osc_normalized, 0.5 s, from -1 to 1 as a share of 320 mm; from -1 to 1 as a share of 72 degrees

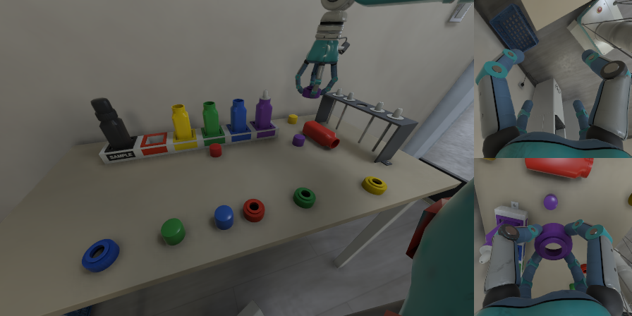R 427 -541 206, 1 0 -100, -62 78 -1, 45, tips 0 -28 122, 29 0 122, 0 30 122, -29 0 122. L 349 327 326, -1 1 -100, 0 -100 -1, 100, tips 0 57 123, 57 0 123, 0 -57 123, -57 0 123. Base. Head -36 38. Camera 146 -51 343, 64 -46 -62, -59 -81 0

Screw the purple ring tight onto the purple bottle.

[0.375, 0.115, 0.034, -0.004, -0.001, 0.278, 0.52, 0.000, 0.000, 0.000, 0.000, 0.000, 0.000, 0.000, 0.000, 0.000, 0.000, 0.000, 0.000, 0.001, 0.000, 0.000, 0.000, 0.000, 0.000, -0.59, 0.000, 0.000, 0.000, 0.000, 0.000, 0.000, 0.000, 0.000, 0.000, 0.000, 0.000, 0.000, 0.000, 0.000, 0.000, 0.000, 0.000]
